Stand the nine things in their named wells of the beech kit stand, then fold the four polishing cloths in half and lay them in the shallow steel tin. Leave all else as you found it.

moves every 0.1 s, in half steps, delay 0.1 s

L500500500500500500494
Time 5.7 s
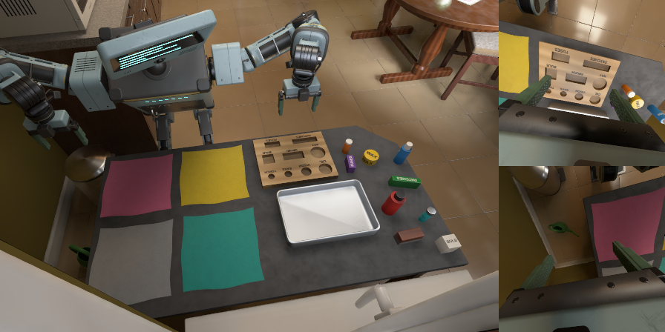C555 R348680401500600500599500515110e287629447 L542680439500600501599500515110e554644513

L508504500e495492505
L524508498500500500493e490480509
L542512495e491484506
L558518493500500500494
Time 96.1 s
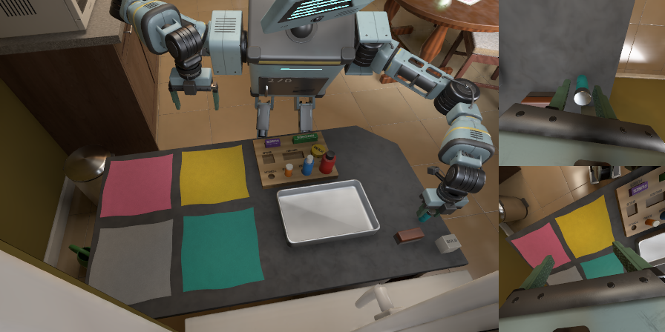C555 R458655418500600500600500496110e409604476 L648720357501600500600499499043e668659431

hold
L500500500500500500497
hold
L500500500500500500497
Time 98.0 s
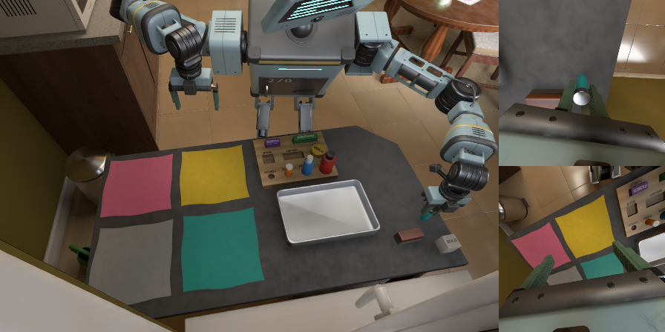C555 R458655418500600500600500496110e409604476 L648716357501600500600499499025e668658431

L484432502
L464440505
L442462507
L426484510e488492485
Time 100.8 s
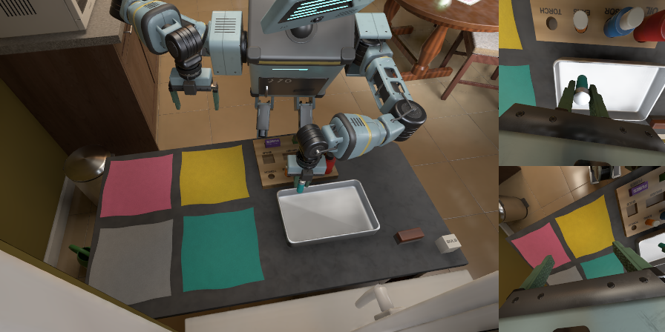C555 R458655418500600500600500496110e409605476 L540701375501600500600499499025e614655401

L438506549
L444506557
L450508562e465502501
L454510563
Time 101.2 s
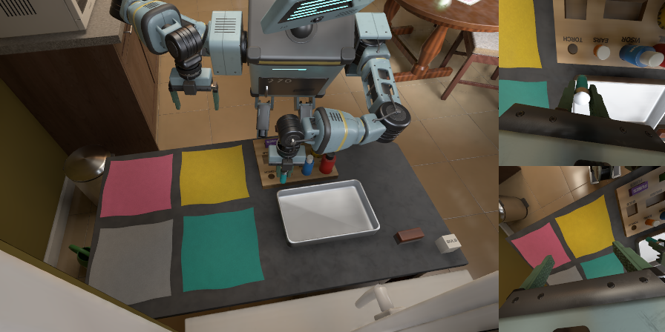C555 R458655418500600500600500496110e409605476 L527702386501600500600499499025e603657401

L462522555
L470536545
L482540527
L492534510500500502500
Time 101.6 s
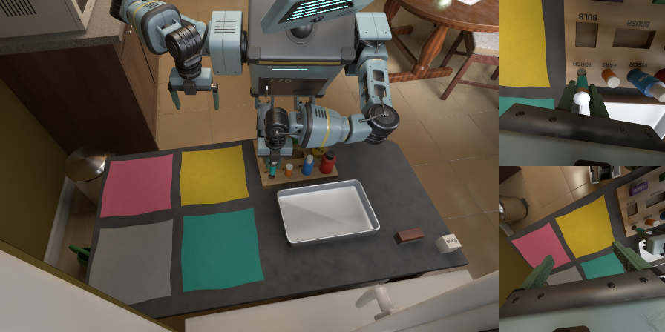C555 R458655418500600500600500496110e409605476 L520708397501600500600499499025e597659402

L500520502
L501506498
hold
L500500500
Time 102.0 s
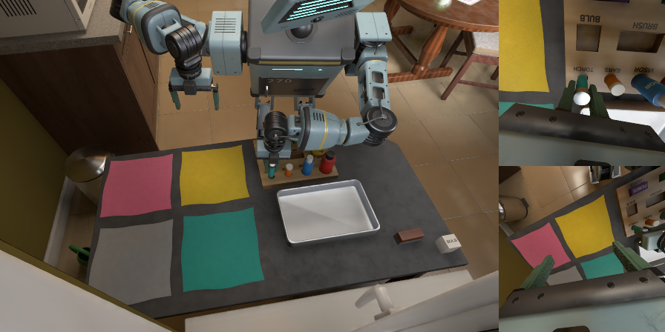C555 R458655418500600500600500496110e409605476 L520712398500600500600500499025e596662402

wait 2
L500504500
L502508500501500498500
L502508500
L500508500
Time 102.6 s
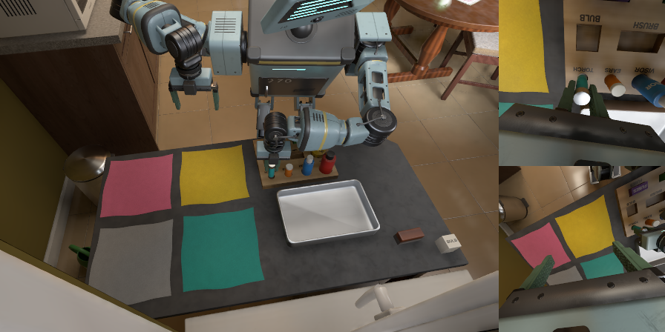C555 R458655418500600500600500496110e409605476 L520713398501600500600499499025e596663402

hold
hold
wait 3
L502502500
L502506500
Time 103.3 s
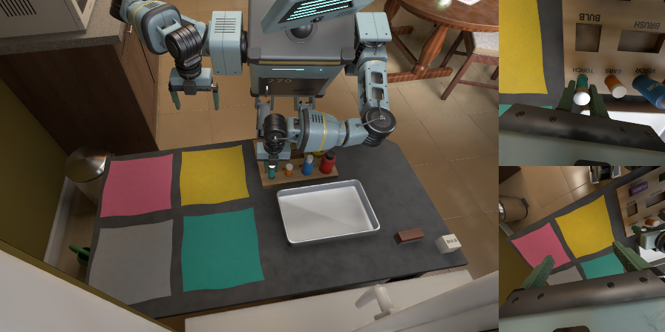C555 R458655418500600500600500496110e409605476 L520714398501600501600499499025e596663402

L500510500
L500512500
L500512500
L500512500
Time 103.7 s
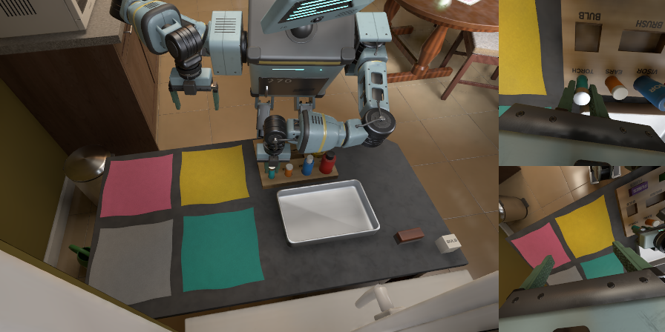C555 R458655418500600500600500496110e409605476 L520715398501600501600499499025e596664403

L500512500
L500510500
L500506500
hold
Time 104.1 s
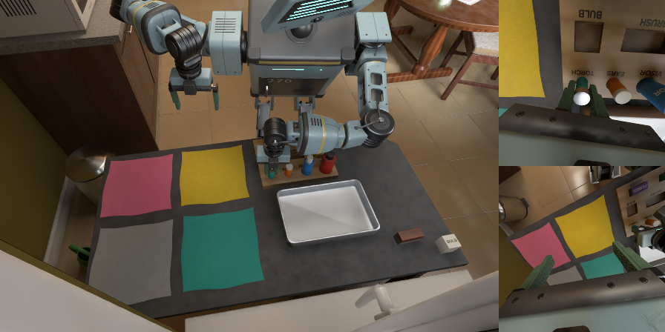C555 R458655418500600500600500496110e409605476 L520718398501600501600499499025e596666403

hold
hold
hold
L500500500502500500517
hold
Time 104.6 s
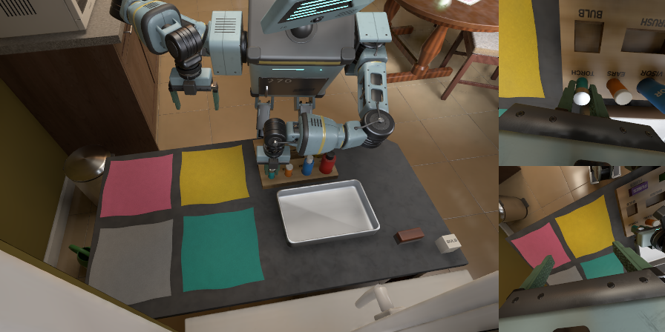C555 R458655418500600500600500496110e409605476 L520718398501600501600499499025e596666403

hold
hold
hold
hold
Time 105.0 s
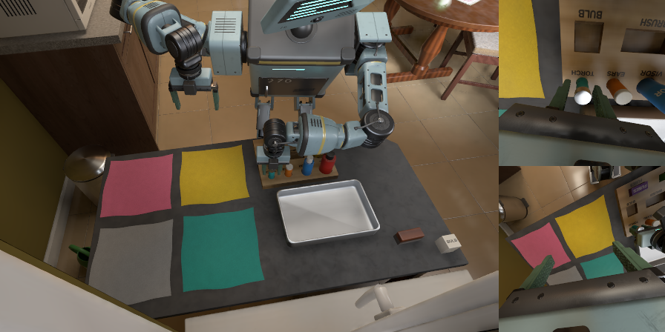C555 R458655418500600500600500496110e409605476 L520718398502600501600498499042e596666403

hold
hold
L500484500
L500464500498500500500e497474495
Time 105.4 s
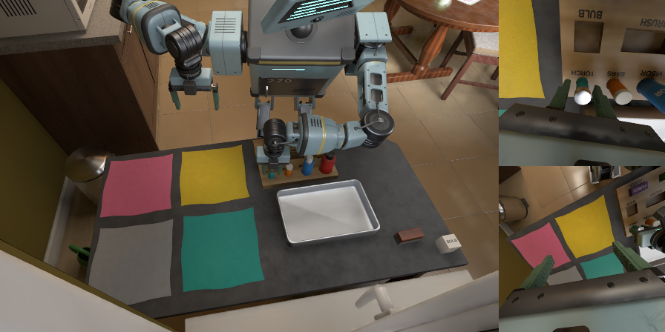C555 R458655418500600500600500496110e409605476 L520718398502600501600498499042e596666403

L500444498e500464494
L503434495e500462494
L518438481500498500500
L534452463
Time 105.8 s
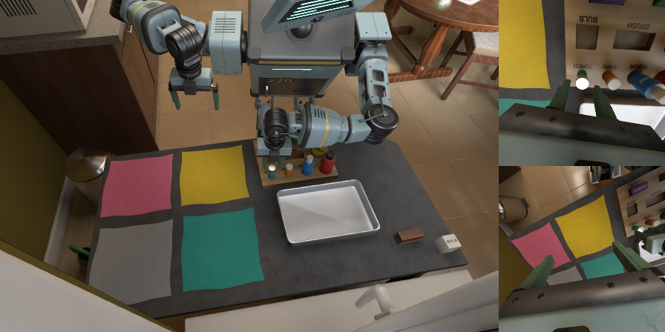C555 R458655418500600500600500496110e409605476 L520706397501600500600499499042e596659402

L548472445500496500500
L554490437498496500500
L556496434498496500500
L557498434500496500507
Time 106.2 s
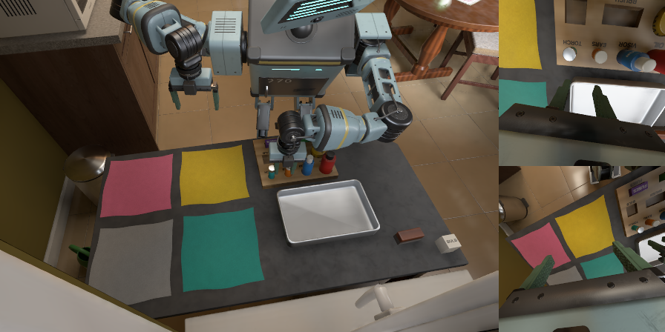C555 R458655418500600500600500496110e409605476 L531700385501600500600499502042e604656401

L560498437500496500500
L561498441498496500509e544488503
L564498444498496500500
L569500447500496500508
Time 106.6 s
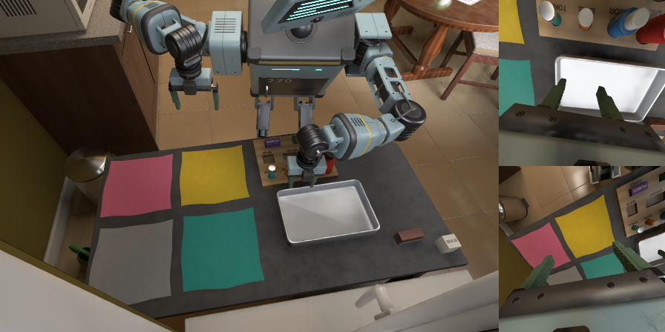C555 R458655418500600500600500496110e409605476 L544700372500600500600500505057e613655401

L573502453500494500500
L574502458500494498507
L577504464
L580504467500496500509
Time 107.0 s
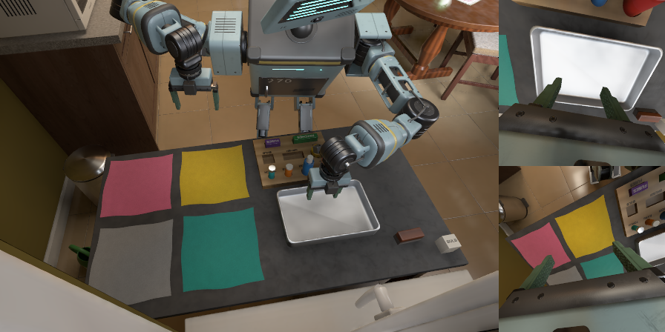C555 R458655418500600500600500496110e409605476 L560700362501600500600499509072e623654403

L581504471
L582504473498496500508e550496516
L582506475500496498500e546494517
L582506475500496498508e541496516
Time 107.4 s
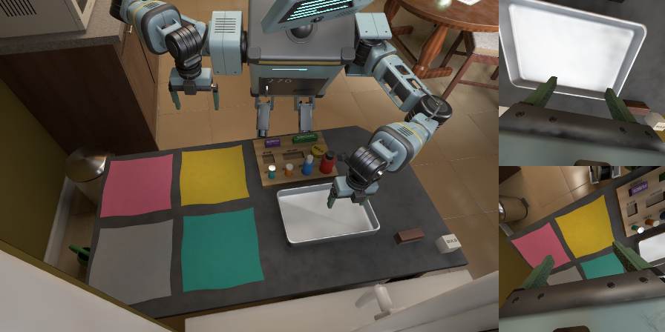C555 R458655418500600500600500496110e409605476 L577701356500600500599500511089e634655406

L580506475
L582504475500498500507
L582504475500496500500
L582506475500496498505
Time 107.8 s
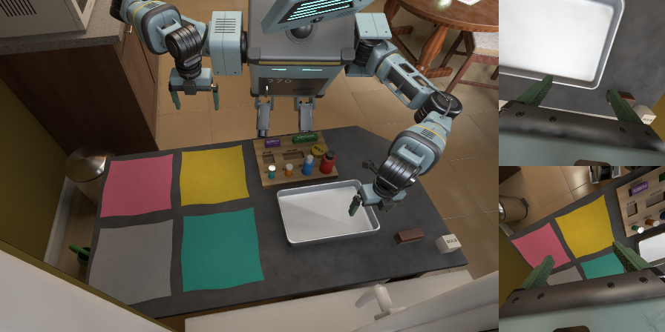C555 R458655418500600500600500496110e409605476 L595702350500600500599500513104e642654410

L582506475500496498500
L582506475
L584506474500496500500e520494514
L582506475e515492509
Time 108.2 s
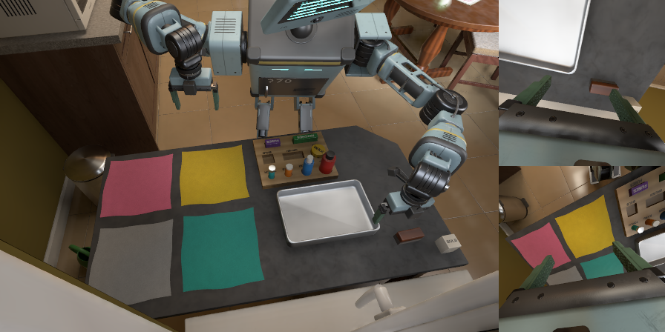C555 R458655418500600500600500496110e409605476 L613704345500600500599500516109e648655413

L577512476500496498500e507498504
L567522479e503506503
L544530487e500510500
L521534495
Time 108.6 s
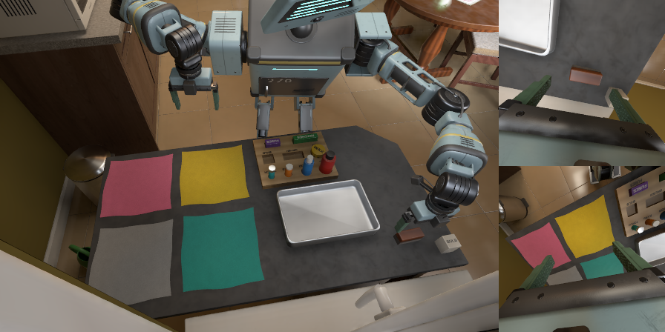C555 R458655418500600500600500496110e409604476 L628707340501600500598499518109e649654414

L505522497
hold
hold
hold
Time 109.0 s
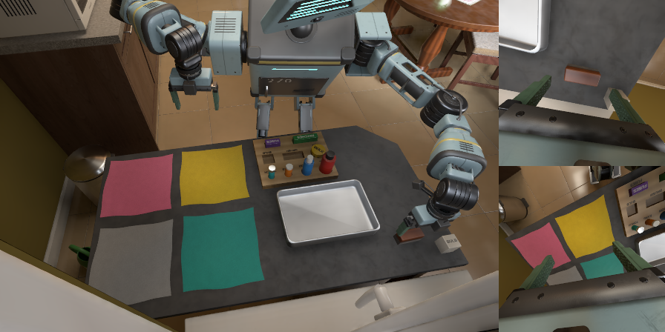C555 R458655418500600500600500496110e409604476 L630711340501600500598499518109e649656414

hold
L500508502500498500500
L500518502500496500497
L500532500500496500500
L500540500500496500500
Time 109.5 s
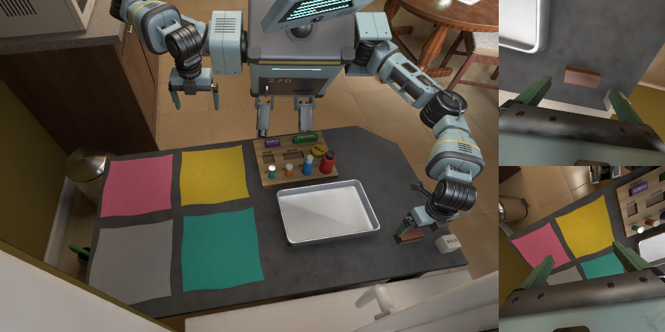C555 R458655418500600500600500496110e409604476 L630713340501600500598499520106e649657414

L500544500
L500544500498500500497
L500534500
L502524501500500500500
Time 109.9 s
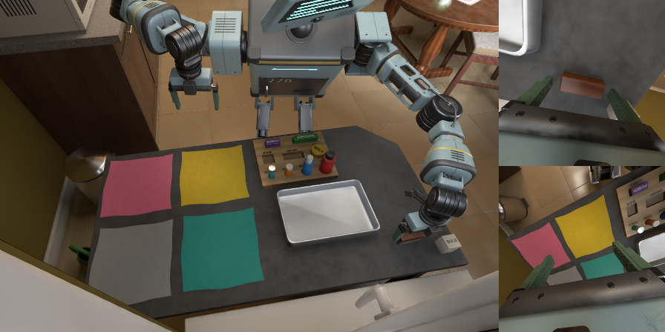C555 R458655418500600500600500496110e409604476 L630723340501600499598499521103e648662414

hold
L500504500
L500500498500500500497
hold
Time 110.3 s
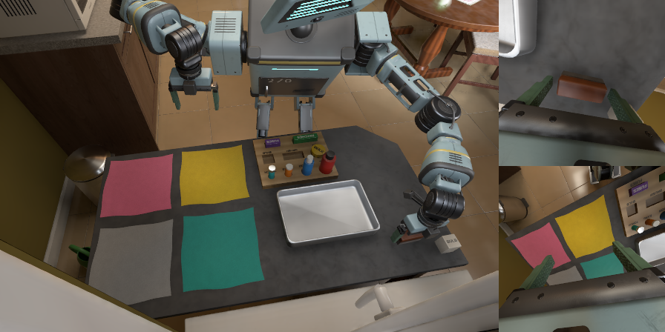C555 R458655418500600500600500496110e409604476 L630725340501600500598499521100e648663414

L500500500500500500497
hold
L500500500500500500497
hold
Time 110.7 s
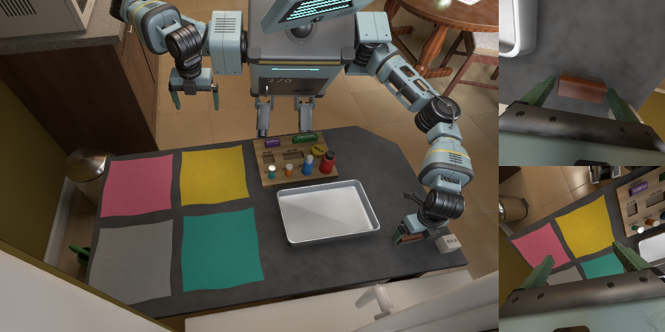C555 R458655418500600500600500496110e409604476 L630725340501600500598499521094e648663414

L500500500500500500497
hold
L500500500500500500497
hold
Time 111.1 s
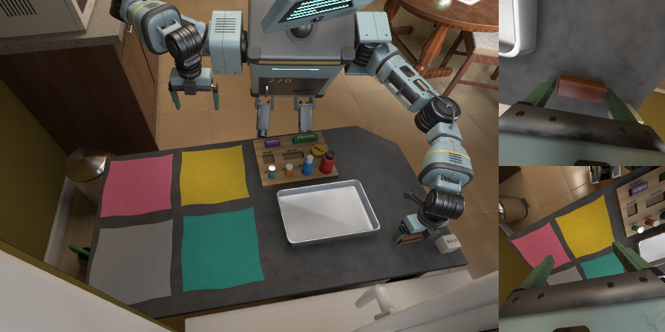C555 R458655418500600500600500496110e409604476 L630725340501600500598499521088e648663414

L500500500500500500497
hold
L500500500500500500497
hold
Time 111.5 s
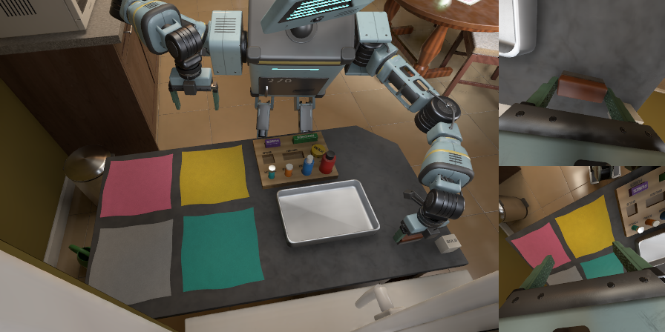C555 R458655418500600500600500496110e409604476 L630725340501600500598499521082e648663414

L500500500500500500497
hold
L500500500500500500497
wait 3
L500484500
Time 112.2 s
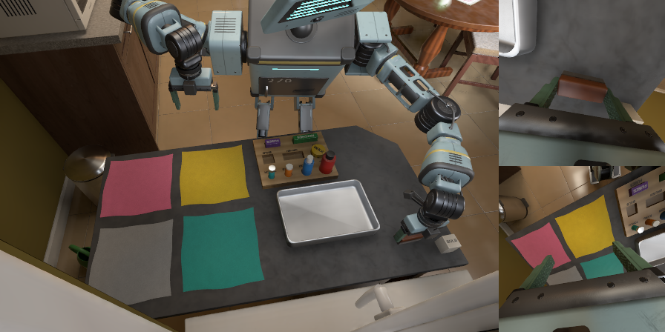C555 R458655418500600500600500496110e409604476 L630725340501600500598499521080e648663414

L500466500
L500446500
L499434502e511464501
L489428507
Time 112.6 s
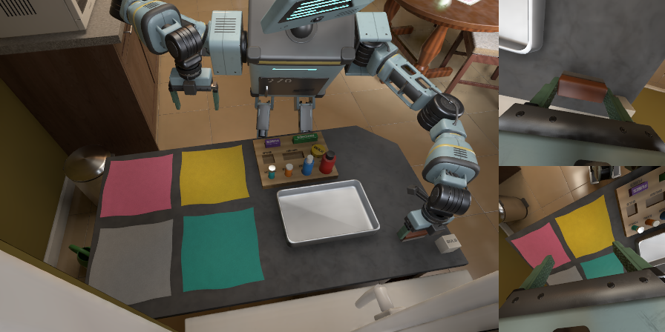C555 R458655418500600500600500496110e409604476 L630717340501600499598499521080e649661414

L479430514
L462446528
L446464540
L438476547502502501500
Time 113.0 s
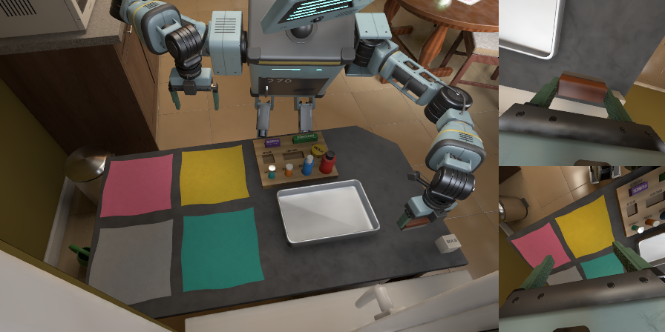C555 R458655418500600500600500496110e409605476 L624704344501600499598499521080e652654415

L436480547
L436482547500502502500e507490504
L436482547e502488500
L436482547502502500500e495496497
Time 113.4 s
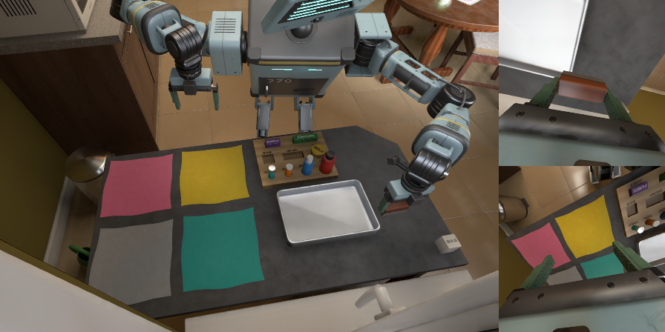C555 R458655418500600500600500496110e409605476 L610699354501600499598499520080e654653417

L436482547e490496492
L436482547502502501500
L438482547
L438482547500502500500
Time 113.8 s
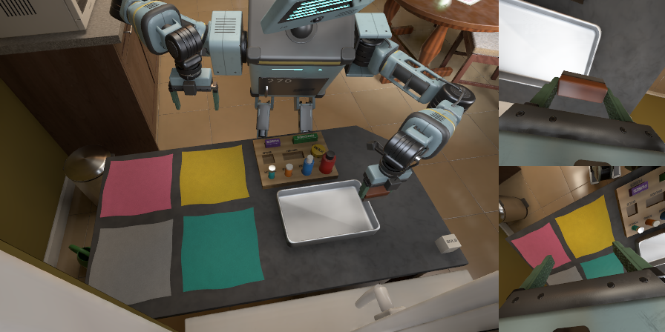C555 R458655418500600500600500496110e409605476 L596695365501600500598499518080e653652416

L436482547500504500500
L436484549
L439486553
L442488554
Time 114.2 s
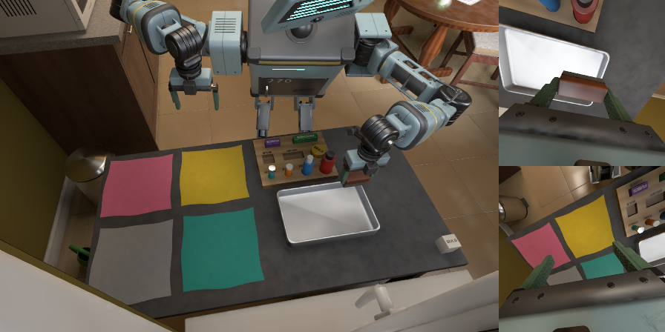C555 R458655418500600500600500496110e409605476 L583692375501600500599499517080e649651413

L442490556502502501500
L444492557e471492485
L445494559e471490485
L447496561
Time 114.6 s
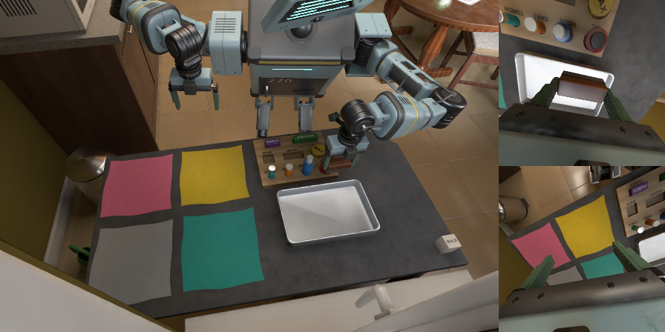C555 R458655418500600500600500496110e409604476 L571689387501600500599499516080e643651410

L448498563
L448498563
L450500562
L450500564502500500500
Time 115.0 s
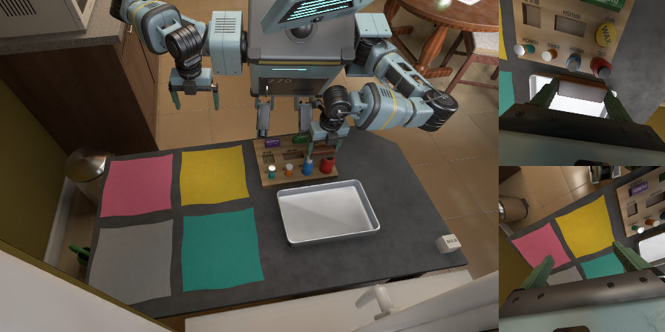C555 R458655418500600500600500496110e409605476 L559689401501600500599499516080e635650406

L450500564
L450502564
L452506562
L458526552e452506490
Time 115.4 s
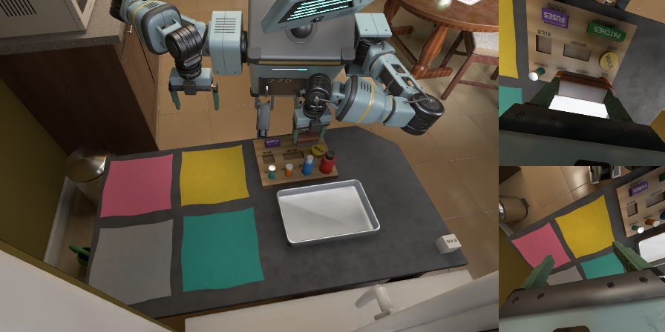C555 R458655418500600500600500496110e409605476 L549690415502600500599498516080e624650403

L467548539
L483566523
L496576509
L500576502
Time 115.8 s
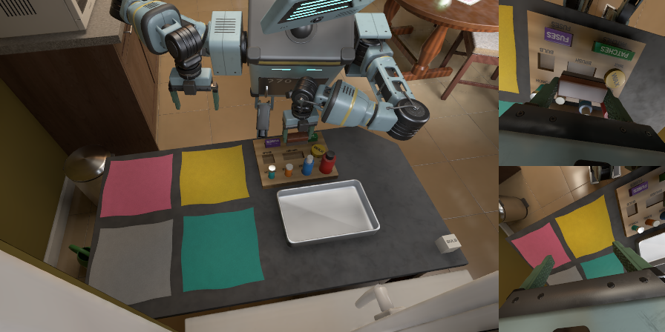C555 R458655418500600500600500496110e409605476 L543701422502600500599498516080e616654402

L500570500
L500556500
L500540500
L500522500
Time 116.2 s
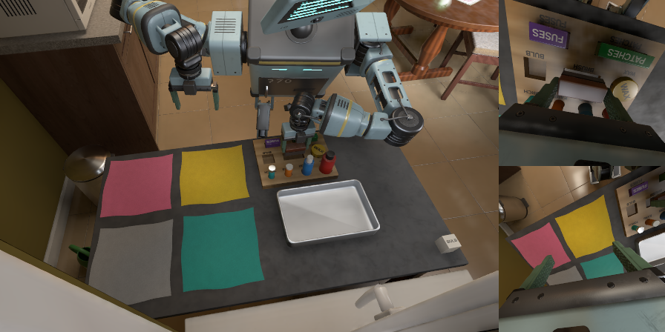C555 R458655418500600500600500496110e409605476 L543715422502600500599498516080e617663403

hold
hold
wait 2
L500502498
L499504496
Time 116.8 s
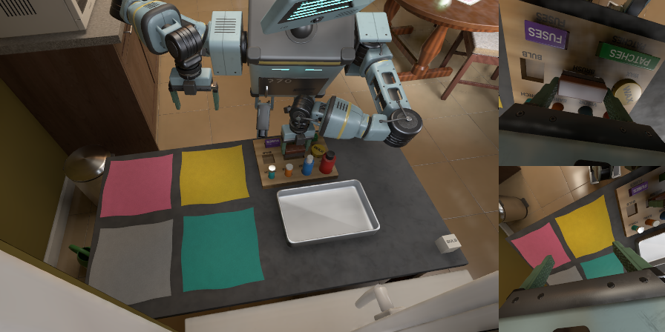C555 R458655418500600500600500496110e409605476 L543717422502600500599498516080e617665403

L499504496498500500500
L499504496
L500504498
L500506500
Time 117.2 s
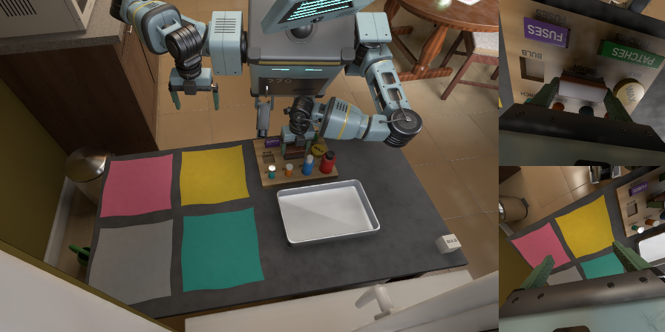C555 R458655418500600500600500496110e409605476 L543718421501600499599499516080e617665403

L500510500
L500514500
L500514500
L500514500
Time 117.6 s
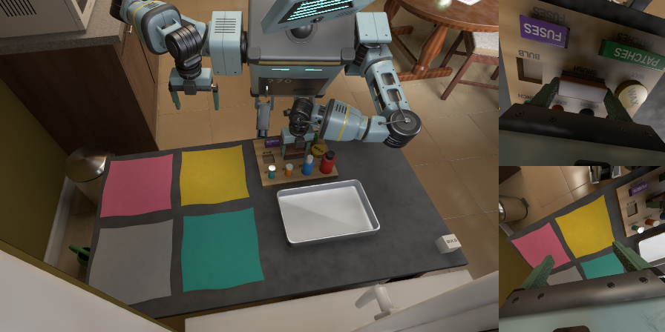C555 R458655418500600500600500496110e409605476 L543720421501600499599499516080e617667404

L500514500
L500514502
hold
L500502500
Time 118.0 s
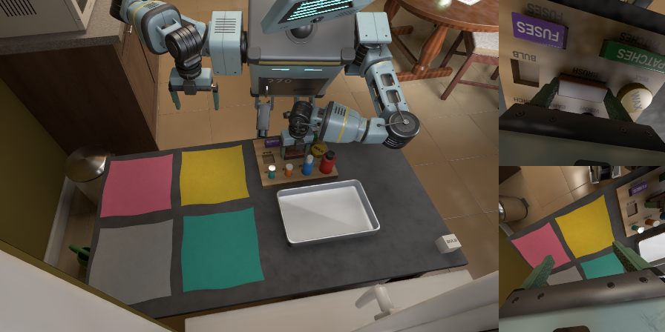C555 R458655418500600500600500496110e409605476 L543723421501600499599499516080e617669404

hold
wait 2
L500500500500500500514
Le500490498
hold
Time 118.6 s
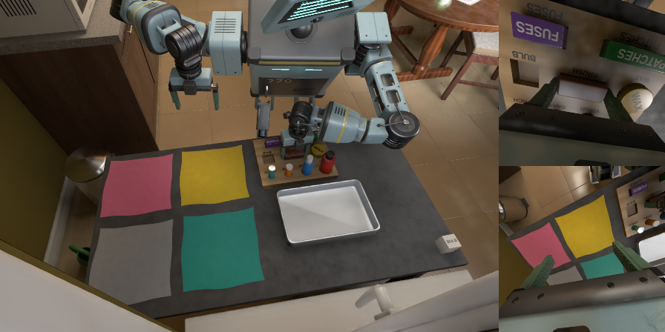C555 R458655418500600500600500496110e409605476 L543723421501600499599499516088e617669404

hold
hold
hold
L500484500
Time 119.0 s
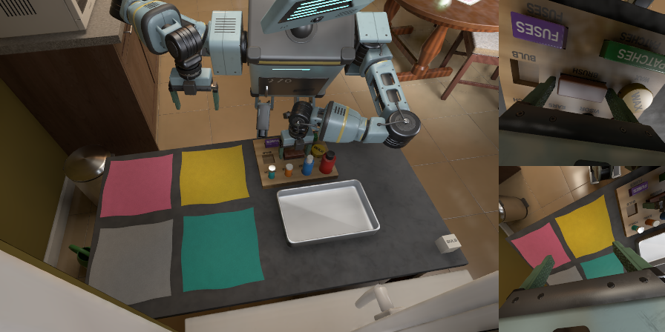C555 R458655418500600500600500496110e409605476 L543723421501600499599499516094e617667404

L500464500
L500442500
L500426500
L500416498
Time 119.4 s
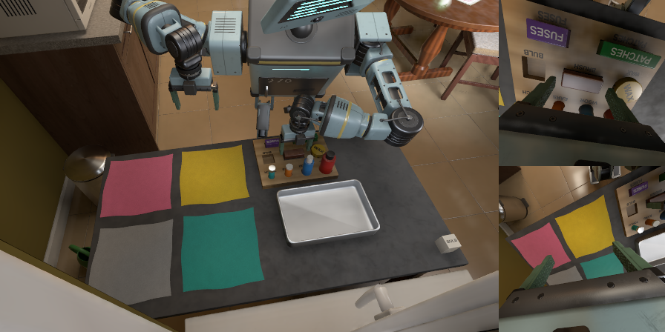C555 R458655418500600500600500496110e409605476 L543714421501600499599499516094e617664403

L501414496
L516424483
L533440469498500500500
L552466452
